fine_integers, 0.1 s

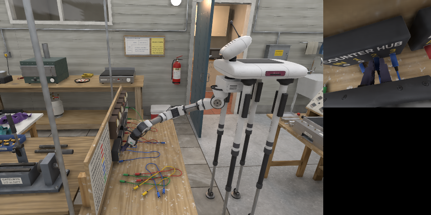R 963 148 69, 64 0 -77, -4 -100 -3, 13. Base. Camera 806 1383 889, -9 -92 -37, -100 9 1
96324,14772,6935,-29373,800,-10700,1267,0,0,0

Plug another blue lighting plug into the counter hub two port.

96319,14770,7132,-29329,799,-10768,3167,12,4,1
